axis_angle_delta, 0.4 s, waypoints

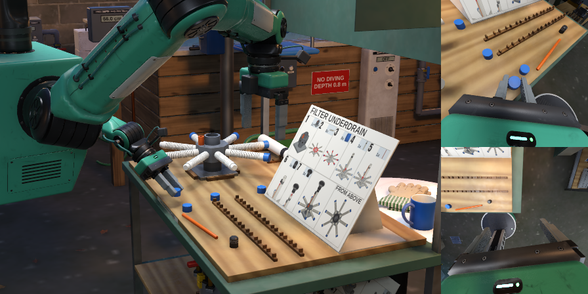R 459 -350 355, 0 0 -100, 0 -100 0, 110. L 498 126 63, 38 -64 -66, -86 -52 1, 26. Base. Camera -311 -1423 698, 51 82 -28, 85 -53 -1

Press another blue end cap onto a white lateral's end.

right position: 0.0 0.0 0.0
left position: 3.9 -1.5 6.1; rotation: 0.82 0.32 -0.48 24.7; gripper: 0.0
base: 0.0 0.0 0.0
